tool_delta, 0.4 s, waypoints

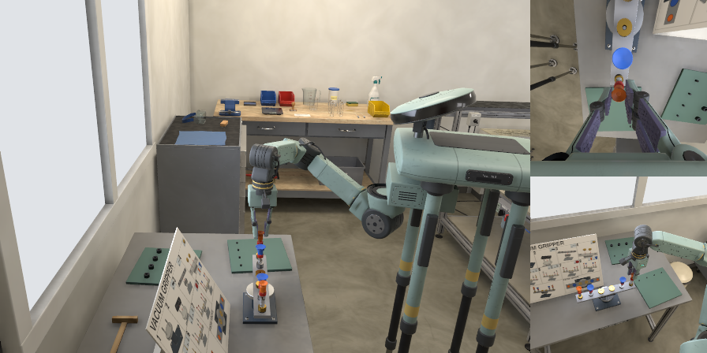R 12 665 1249, 0 100 0, -99 0 -13, 21. Base. Camera 860, 1 36 93, 100 -4 0

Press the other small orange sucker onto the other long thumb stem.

R500500509500500500479 B500500500
